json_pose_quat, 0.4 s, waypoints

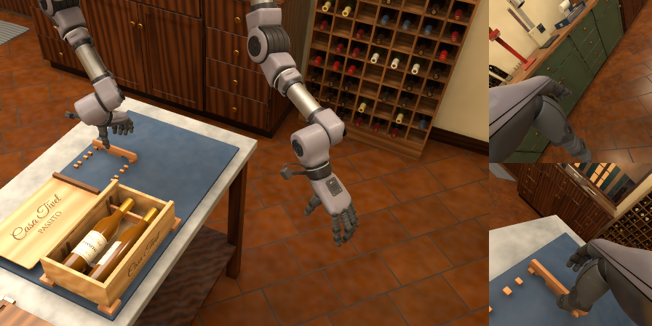R -91 -199 80, -1 2 -100, -59 81 2, 55, tips 15 12 124, 24 82 126, 5 82 126, -14 82 122, -35 82 109. L 617 15 160, 0 0 -100, -100 0 0, 96, tips 15 12 123, 26 -105 124, 5 -106 125, -16 -106 122, -40 -102 103. Base. Camera 1088 -697 1115, -55 50 -68, 64 77 5
{"right": {"position": [-0.091, -0.199, 0.080], "rotation": [0.003, 0.311, -0.950, -0.012], "gripper": 0.055, "thumb": [0.015, 0.012, 0.124], "index": [0.024, 0.082, 0.126], "middle": [0.005, 0.082, 0.126], "ring": [-0.014, 0.082, 0.122], "little": [-0.035, 0.082, 0.109]}, "left": {"position": [0.617, 0.015, 0.160], "rotation": [0.000, -0.707, 0.707, 0.000], "gripper": 0.096, "thumb": [0.015, 0.012, 0.123], "index": [0.026, -0.105, 0.124], "middle": [0.005, -0.106, 0.125], "ring": [-0.016, -0.106, 0.122], "little": [-0.040, -0.102, 0.103]}, "base": [0.000, 0.000, 0.000]}

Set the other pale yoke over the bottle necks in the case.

{"right": {"position": [-0.091, -0.198, 0.060], "rotation": [0.003, 0.307, -0.952, -0.012], "gripper": 0.045, "thumb": [0.015, 0.017, 0.124], "index": [0.024, 0.077, 0.126], "middle": [0.005, 0.077, 0.126], "ring": [-0.014, 0.077, 0.122], "little": [-0.034, 0.076, 0.109]}}
